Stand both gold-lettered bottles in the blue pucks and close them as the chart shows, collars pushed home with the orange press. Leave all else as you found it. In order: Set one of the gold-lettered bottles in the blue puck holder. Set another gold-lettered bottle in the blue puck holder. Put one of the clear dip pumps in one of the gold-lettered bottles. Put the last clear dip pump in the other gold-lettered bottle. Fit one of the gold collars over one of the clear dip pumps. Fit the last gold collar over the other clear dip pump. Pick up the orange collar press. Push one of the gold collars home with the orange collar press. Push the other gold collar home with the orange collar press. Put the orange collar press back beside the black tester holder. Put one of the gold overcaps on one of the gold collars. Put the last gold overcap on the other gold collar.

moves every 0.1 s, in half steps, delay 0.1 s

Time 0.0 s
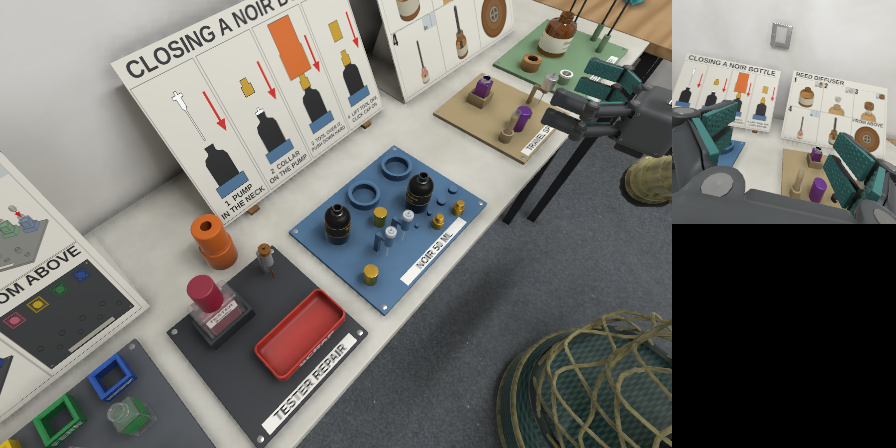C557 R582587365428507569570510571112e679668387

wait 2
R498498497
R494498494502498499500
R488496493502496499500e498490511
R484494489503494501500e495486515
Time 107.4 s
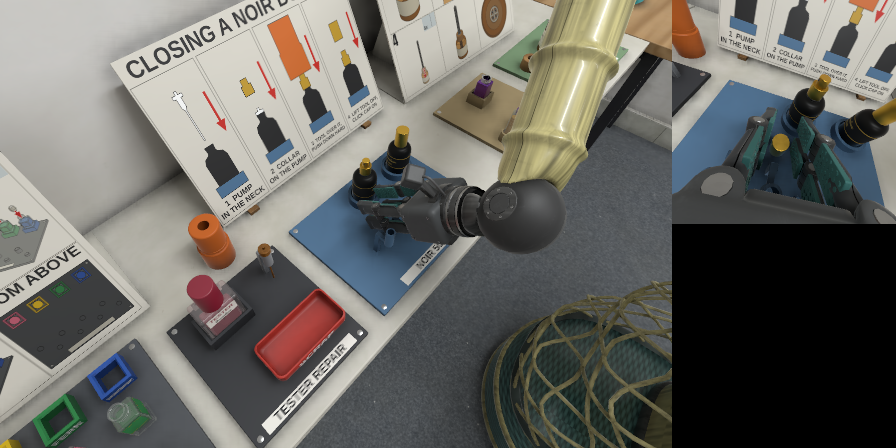C557 R515620338444563553568499573030e597522398

hold
R502498499498500501480
hold
R500500500
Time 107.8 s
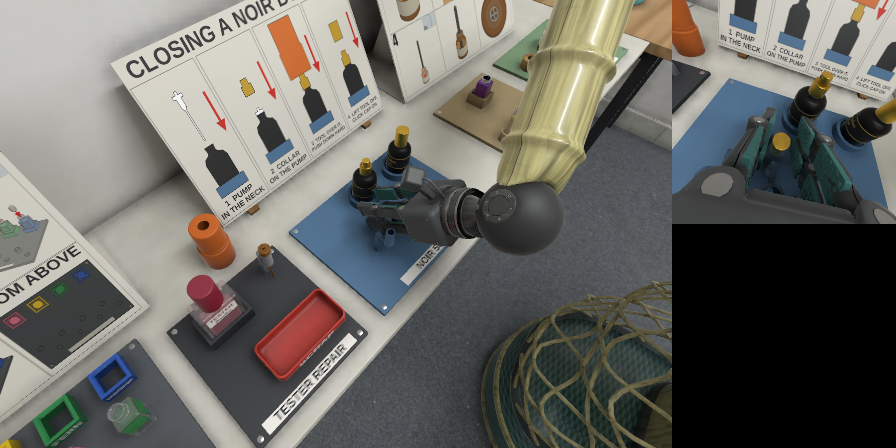C557 R515620338443564552568500573021e597522398

hold
hold
hold
R500486500
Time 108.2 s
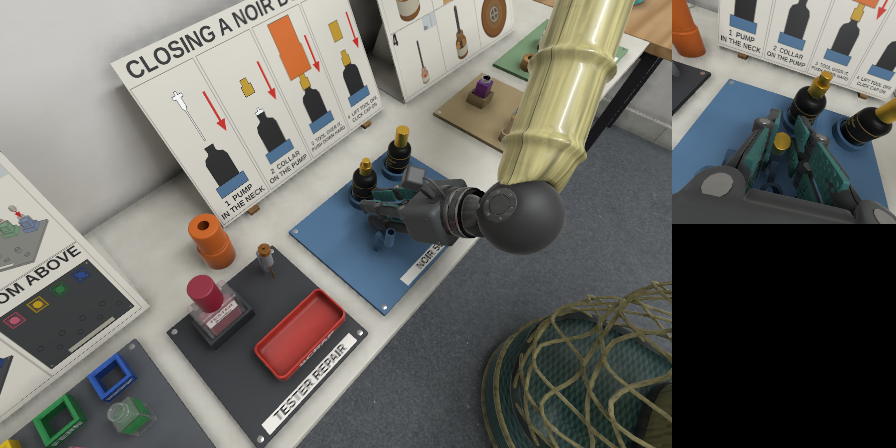C557 R515620338443563552568500573020e597522398

R500470500
R500454500
R500446500
R500442500
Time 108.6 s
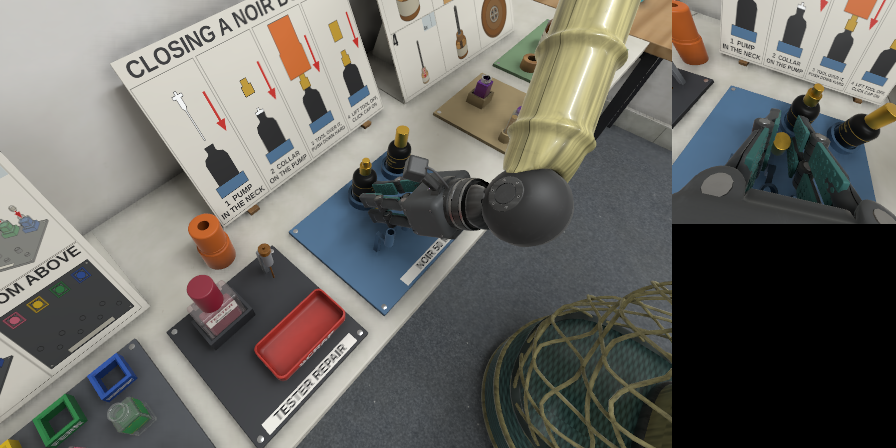C557 R515613338443564552568500573020e600517399

R498440501
R494434509
R491432513502498499500
R486444519500492500500
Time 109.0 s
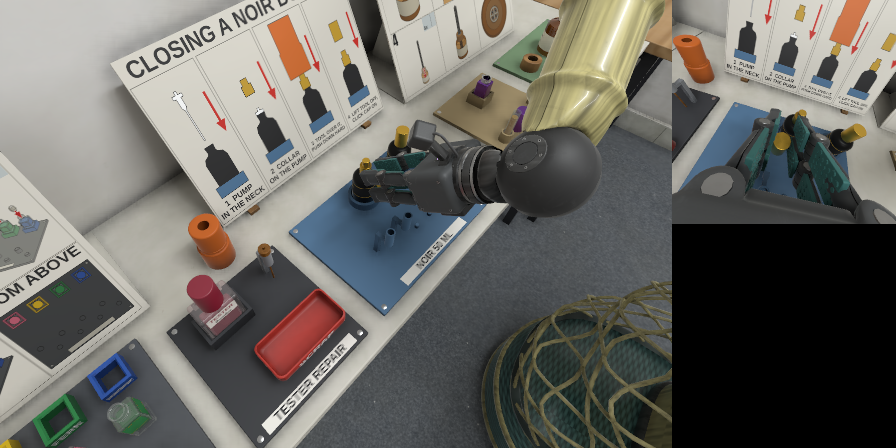C557 R514599339443564552568500573020e606510401

R482460524500484500500
R478480528501474502500
R477492531501470502500
R477500531500468500500
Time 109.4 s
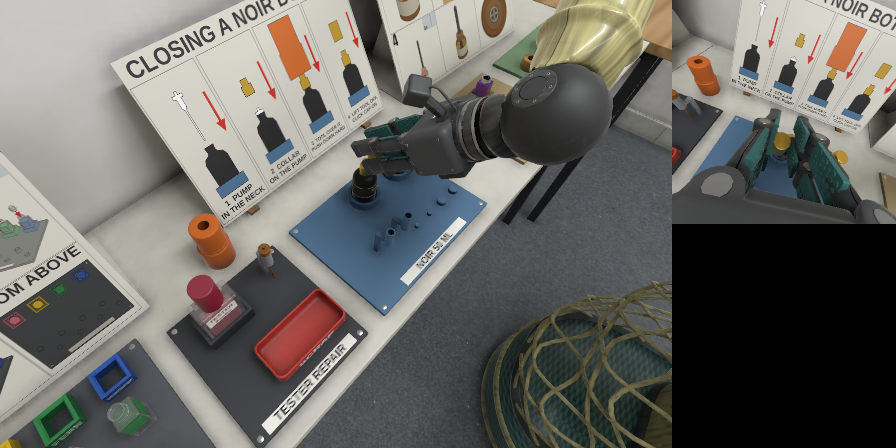C557 R511592344438563546559500581020e611508407

R480502527498470501500
R484506520498478501500
R488512515500486500500
R493512507500492500500
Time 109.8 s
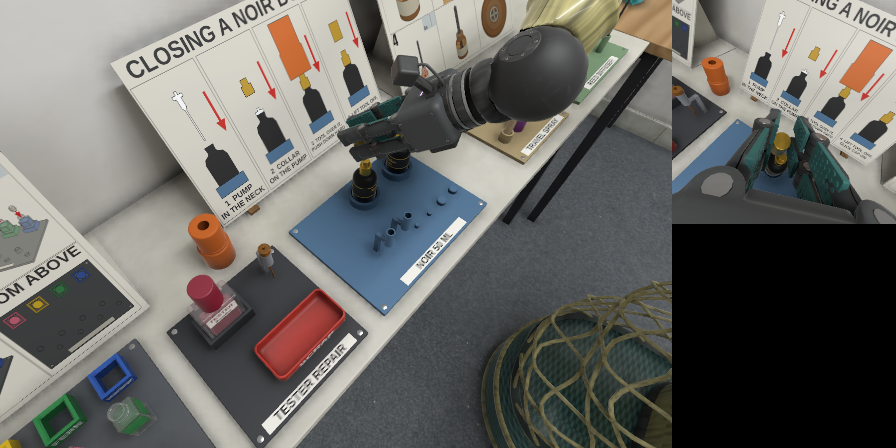C557 R506592349430563532542500591020e617511417

R496510505
hold
hold
hold
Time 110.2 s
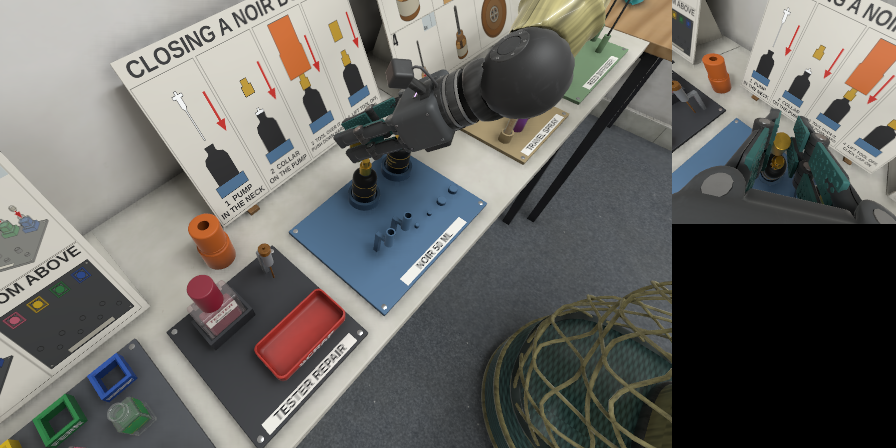C557 R505595351429563530538500592020e618513419

hold
hold
R502502499498500497500
R504502500496500490500
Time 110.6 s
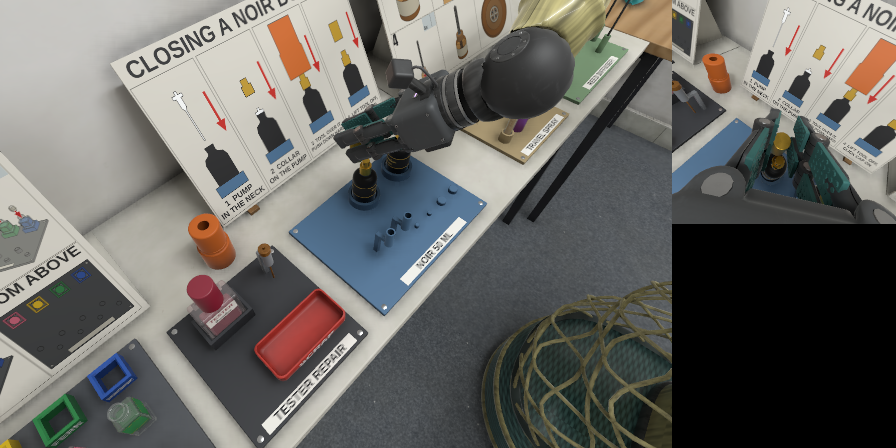C557 R505595351429564530538500592020e618513419

R507502503494500483500
R508504505492500479500
R506504506492500479500
R505506504493500481500
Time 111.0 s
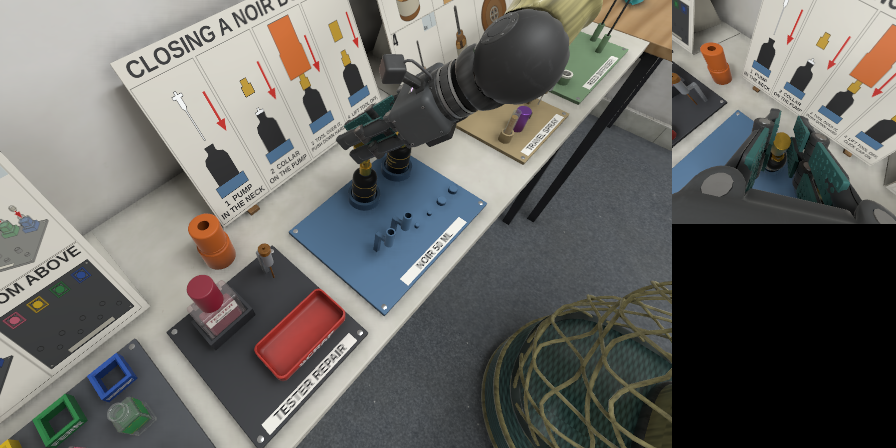C557 R507596351437573526538500592020e619513420

R501508502492500484500
R497510502493500485500
R493512504495500489500
R493512504
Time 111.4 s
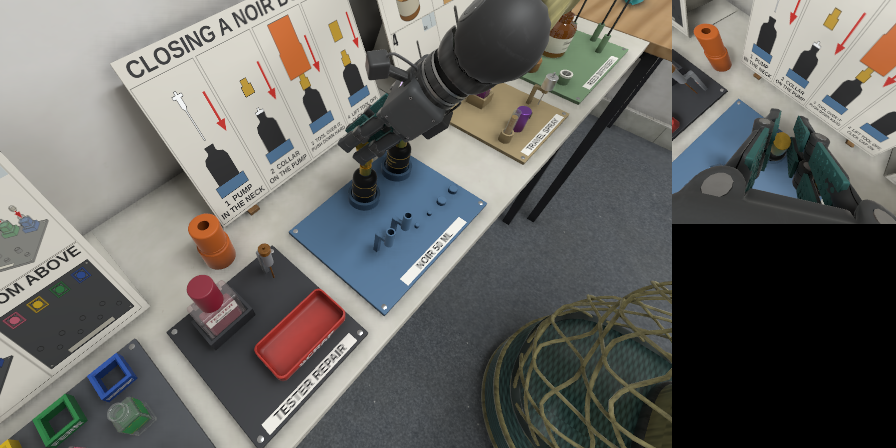C557 R507597352447582522538500592020e618515421

R496510500
R500506500500498500500
R507502496497486502500
R511500495494474506500
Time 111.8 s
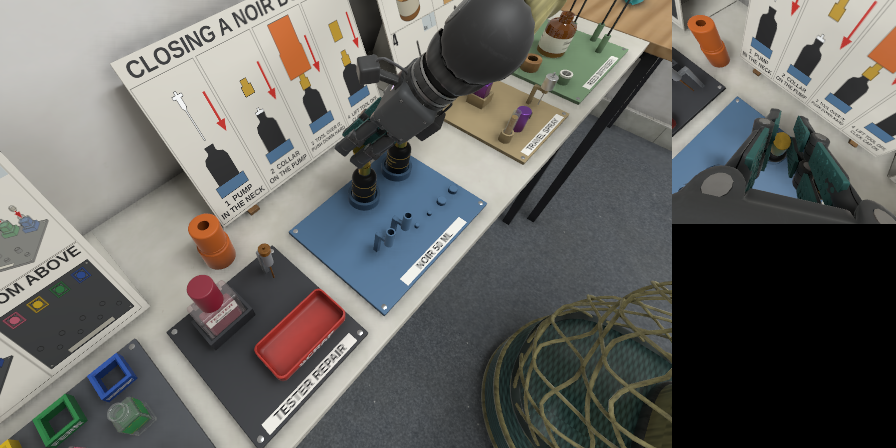C557 R506599352448583521538500593020e618516421

R515500498499474517500
R514502496507480529500
R512502492512484533500
R508502495511484531500
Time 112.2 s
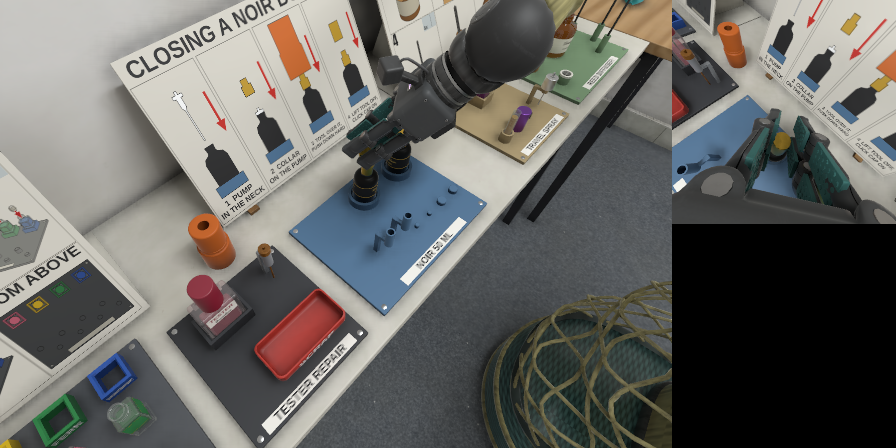C557 R509600351432573512520502598020e624519429

R503504498506478520500
R498508501503470508500
R498504501501478502500
hold
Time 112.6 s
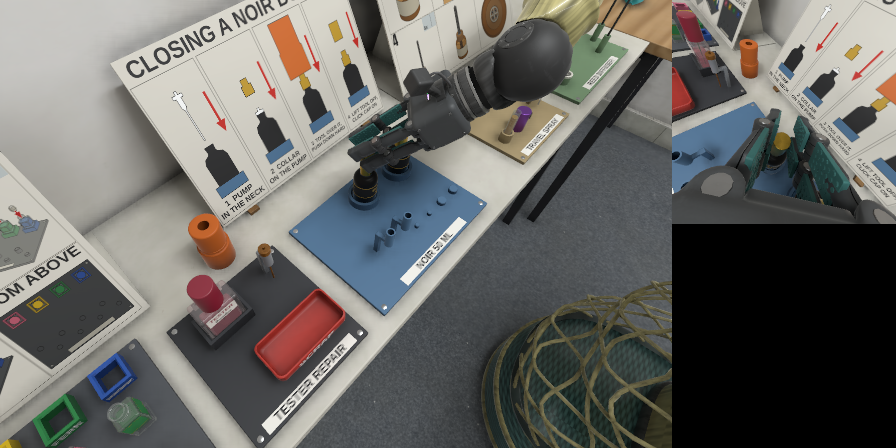C557 R509601351423564504505500600020e628522434

hold
hold
R498508501
R498516501
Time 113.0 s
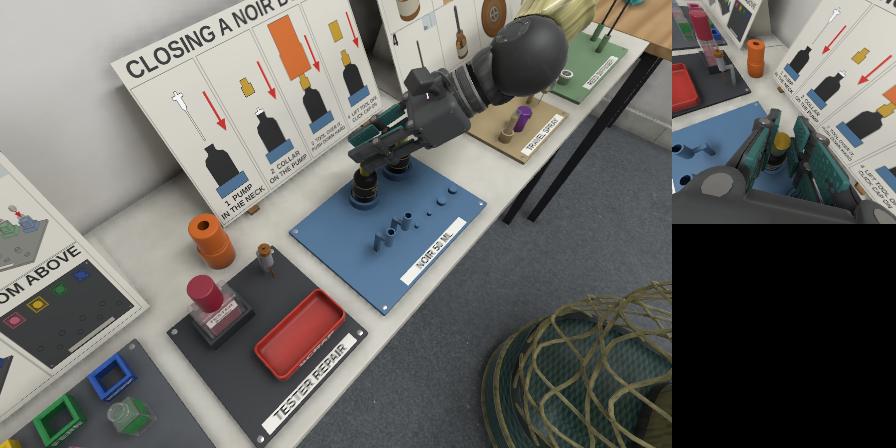C557 R509601351423563501501500600020e629523435

R497520499499500498500
R498518501
R500518500499500498500
R498522501
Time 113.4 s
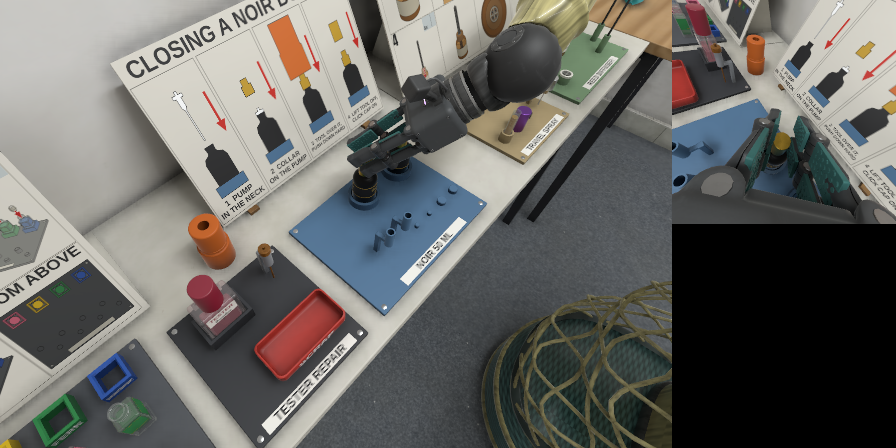C557 R509603351423564500501500600020e628524435

R498522501
R498520501
R497514499
R497506499
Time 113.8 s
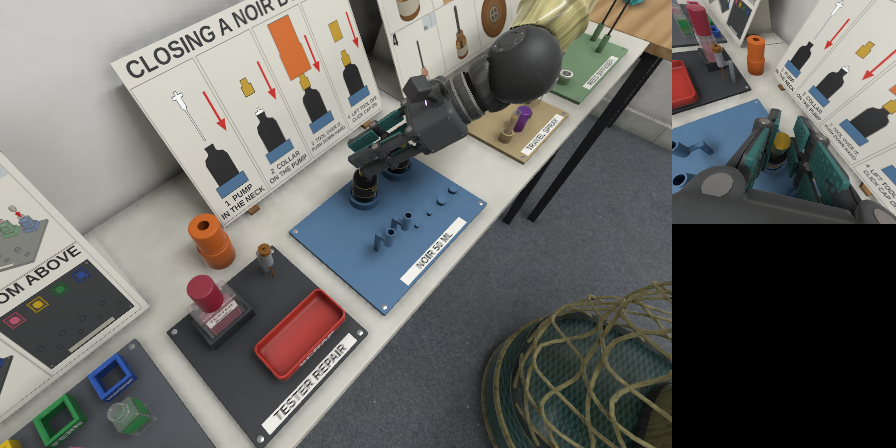C557 R509604351423563500501501600020e628525435

R499500498502500499500
R500494500
R500492500
R500490500
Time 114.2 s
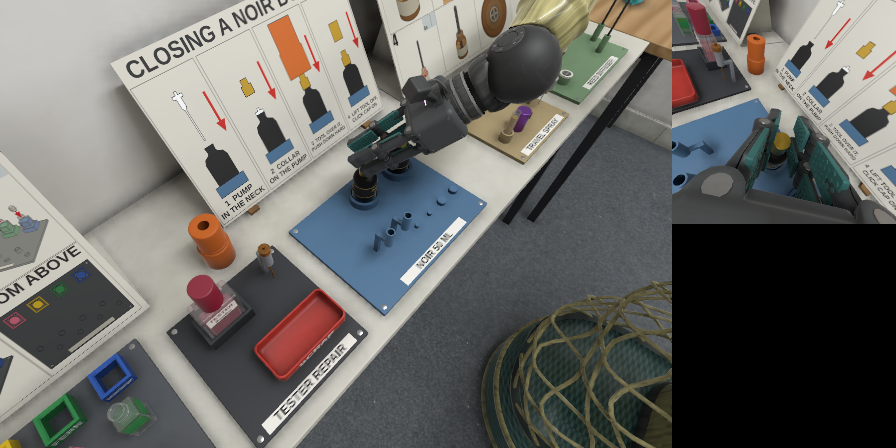C557 R509603351423564501501500600020e628524435

hold
hold
hold
R500502500
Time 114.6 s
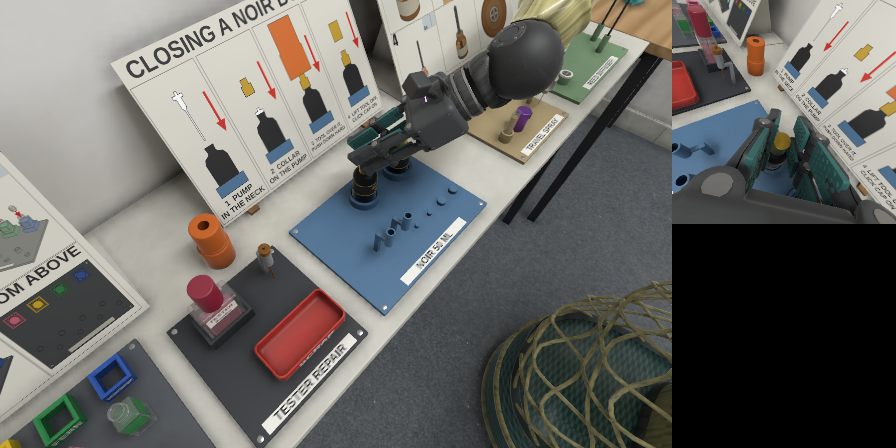C557 R509602351423564501501500600020e628523435

R500506500
R500506500
R502504499500500500513
R502502499
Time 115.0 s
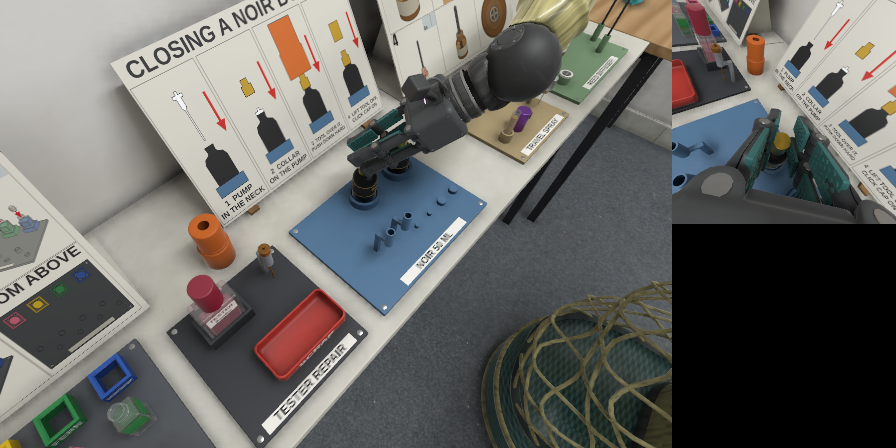C557 R509603351423564501501500600021e628524435

hold
hold
hold
hold
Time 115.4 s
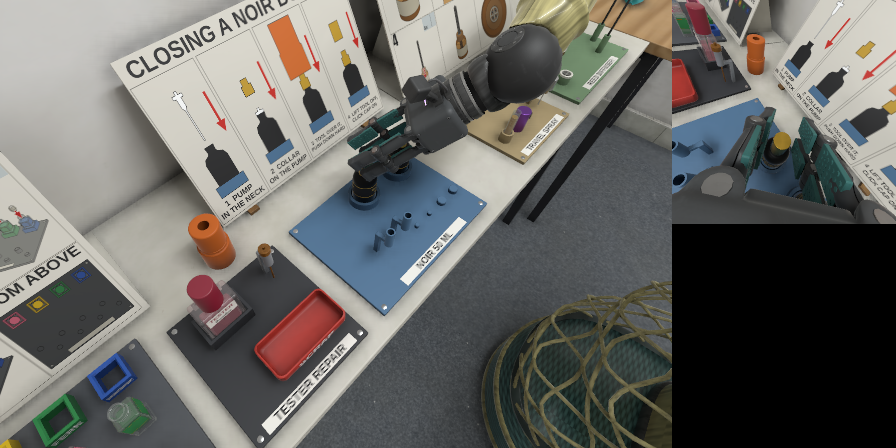C557 R509604351423564501501500600034e628524435

R499484498
R502470499500500500503
R509458499
R521458499499502498511
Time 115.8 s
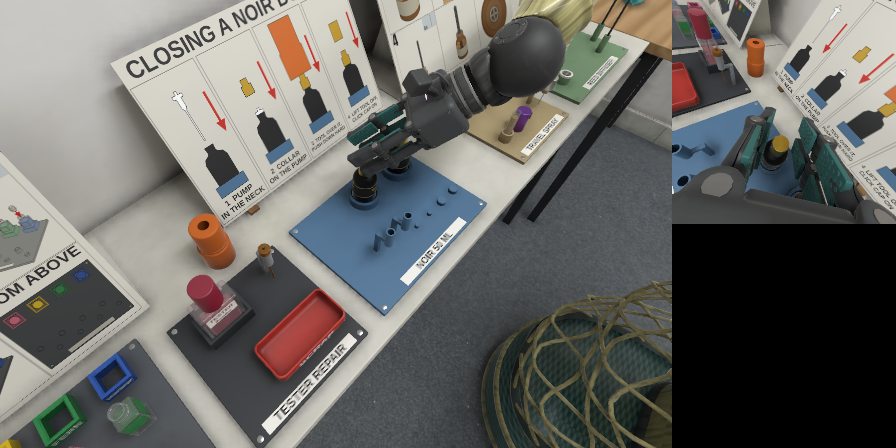C557 R510599351423564501501500600037e630520435

R544464498
R566474496501500497515
R583476497501502494500
R590478497500502493514
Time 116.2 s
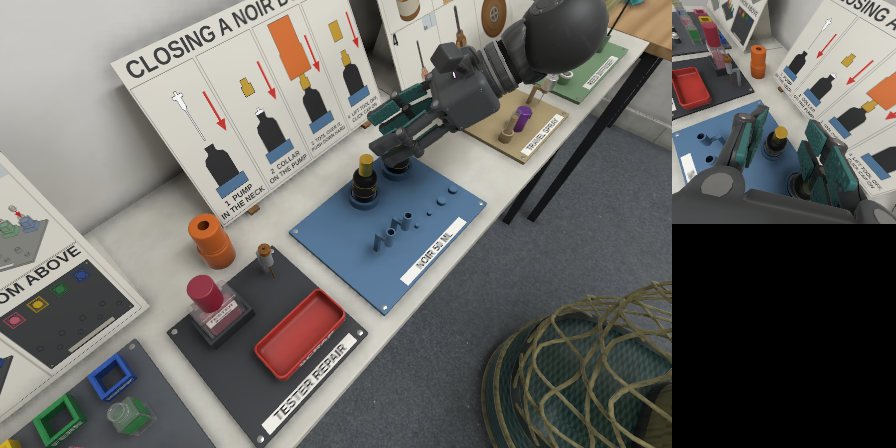C557 R518592351424565501502500600059e636515436

R590478497501502494500
R582480498500502496507
R563486498500502496500
R544490498
